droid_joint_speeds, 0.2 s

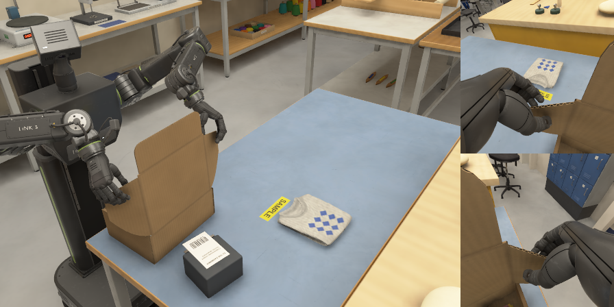R joints 133 46 -117 112 80 -71 124, 553 -164 261, 29 42 -86, 69 -71 -12, 22, tips 13 22 105, 17 57 105, 3 57 105, -10 57 102, -24 59 92. L joints 133 44 -117 112 80 -71 126, 553 153 262, 29 -43 -86, -69 -71 12, 22, tips 13 -22 104, 17 -56 106, 3 -56 105, -10 -57 102, -23 -59 92. Torso joints 617. Base. Camera 1283 -582 882, -56 62 -55, 76 65 -4

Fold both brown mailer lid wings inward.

[0.01, 0.12, -0.01, 0.11, -0.11, 0.07, -0.10, 0.72, 0.000, 0.000, 0.000, 0.000, 0.000, 0.000, 0.000, 0.000, 0.000, 0.000, 0.000, 0.000, 0.000, 0.000, 0.000, -0.01, 0.12, 0.01, 0.07, -0.08, 0.12, -0.22, 0.72, 0.000, 0.000, 0.000, 0.000, 0.000, 0.000, 0.000, 0.000, 0.000, 0.000, 0.000, 0.000, 0.000, 0.000, 0.000, 0.000, 0.000, 0.000, 0.00]
